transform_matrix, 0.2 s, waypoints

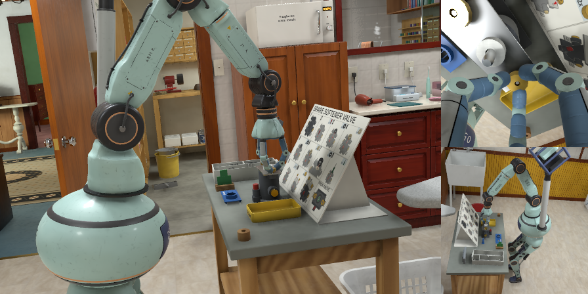R 392 118 116, -1 0 -100, 39 -92 0, 18, tips 0 -14 145, 20 3 145, -10 13 146. Base. Camera 100 -1171 449, 11 97 -19, 99 -13 -9
matrix: 0.921 0.388 -0.005 0.392 0.388 -0.922 -0.001 0.118 -0.005 -0.001 -1.000 0.116; gripper: 0.018; thumb: 0.000 -0.014 0.145; index: 0.020 0.003 0.145; middle: -0.010 0.013 0.146
base: 0.000 0.000 0.000

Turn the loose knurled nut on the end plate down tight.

matrix: 0.934 0.356 -0.005 0.393 0.356 -0.934 -0.001 0.117 -0.005 -0.001 -1.000 0.117; gripper: 0.020; thumb: 0.001 0.011 0.129; index: -0.020 0.001 0.121; middle: 0.015 -0.017 0.120
base: 0.000 0.000 -0.001
